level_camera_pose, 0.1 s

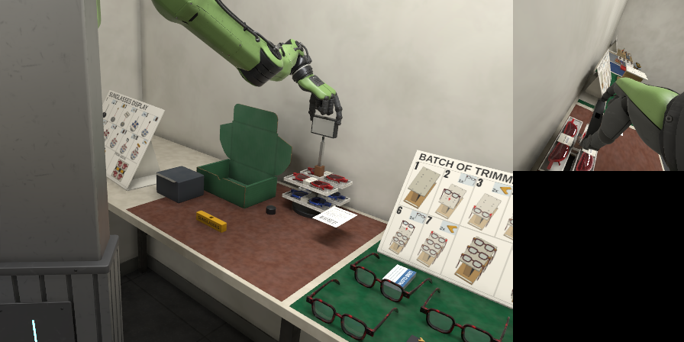R 228 272 1260, 20 97 11, 72 -7 -69, 54, tips 16 -1 124, 16 92 125, 6 45 63, -10 43 56. Base. Camera 578, 2 34 94, 100 -7 0
R557568565520597511572493431054t500500500i500500500m500500500r500500500 B500500500

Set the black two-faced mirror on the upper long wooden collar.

R557569565520597511572493431039t501523500i500477500
